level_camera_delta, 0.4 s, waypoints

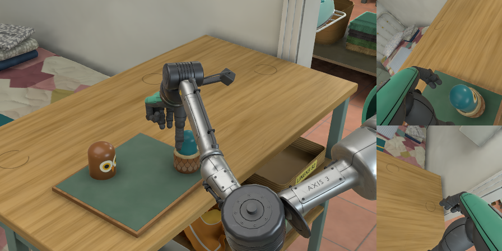R 314 398 1335, 0 100 0, -44 0 90, 96, tips 15 -12 123, 21 106 124, 4 106 125, -13 107 122, -28 104 102. L -20 646 1039, 0 100 0, 34 0 -94, 74, tips 15 -3 124, 24 -91 125, 6 -92 125, -10 -40 64, -22 -39 59. Camera 753, 1 52 86, 100 -3 0

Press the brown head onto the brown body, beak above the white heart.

R500500500 L354491480500517499501t500501500i500500500m500499500r500500502l500500500
